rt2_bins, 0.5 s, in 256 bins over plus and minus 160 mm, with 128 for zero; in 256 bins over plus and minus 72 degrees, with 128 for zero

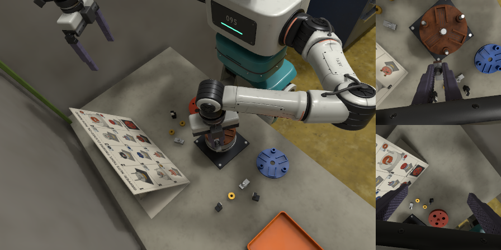R 541 -225 362, 0 0 -100, -82 -58 0, 128. L 454 225 175, -1 0 -100, -85 53 1, 17. Base. Camera 654 481 866, -22 -47 -86, -74 65 -16

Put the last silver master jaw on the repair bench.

0 128 128 128 128 128 128 0 171 172 59 128 128 128 255 128 128 128
